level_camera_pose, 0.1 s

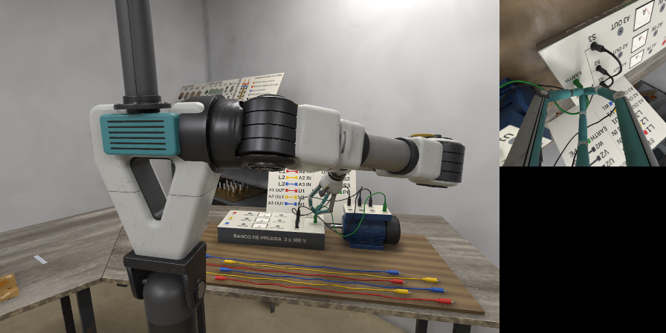R 254 431 1116, -21 84 49, -34 -53 77, 0, tips 0 -3 198, 3 4 200, -5 3 200. Base. Camera 1461, -1 21 98, 100 3 0
R564608529479584549466447577000t500500500i500500500m500500500 B500500500

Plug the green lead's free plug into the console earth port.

R564607528479585549466447577005t500493502i506501500m497501500
